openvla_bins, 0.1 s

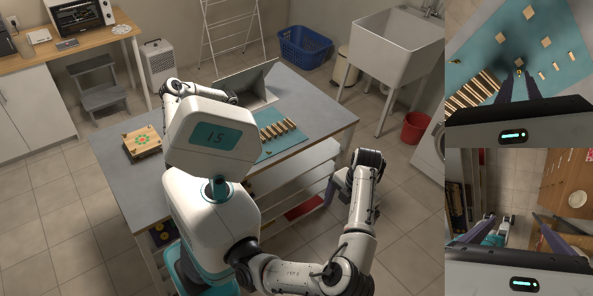R 363 213 1022, 4 70 72, 50 61 -62, 128. L 46 -43 1736, 4 70 71, -100 4 1, 30. Base. Camera 2132, -4 -70 -72

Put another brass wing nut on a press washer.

128 128 128 128 128 128 255 128 133 133 128 129 129 61 128 128 128
